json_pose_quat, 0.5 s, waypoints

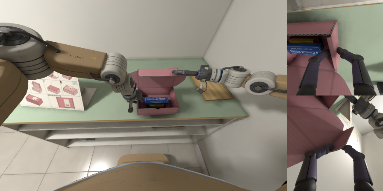R 482 -172 226, 39 90 -17, -68 41 61, 12, tips 0 -12 144, 0 16 146. L 430 23 56, 31 -17 -94, 5 98 -17, 4, tips 0 10 145, 0 -10 146. Base. Head -2 51. Camera 100 -4 521, 63 -2 -78, -3 -100 0
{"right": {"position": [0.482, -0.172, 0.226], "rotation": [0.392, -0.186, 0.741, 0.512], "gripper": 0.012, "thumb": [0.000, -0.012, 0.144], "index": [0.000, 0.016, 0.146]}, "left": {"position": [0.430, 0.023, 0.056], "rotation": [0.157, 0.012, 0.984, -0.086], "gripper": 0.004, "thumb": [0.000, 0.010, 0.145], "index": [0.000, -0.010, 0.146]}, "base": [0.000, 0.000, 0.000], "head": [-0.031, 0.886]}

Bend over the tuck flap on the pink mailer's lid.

{"right": {"position": [0.496, -0.174, 0.193], "rotation": [0.541, -0.333, 0.691, 0.345], "gripper": 0.008, "thumb": [0.000, -0.013, 0.144], "index": [0.000, 0.012, 0.145]}, "left": {"position": [0.430, 0.023, 0.053], "rotation": [0.156, 0.012, 0.984, -0.085], "gripper": 0.000, "thumb": [0.000, -0.006, 0.138], "index": [0.000, 0.013, 0.134]}, "base": [0.000, 0.000, -0.001]}
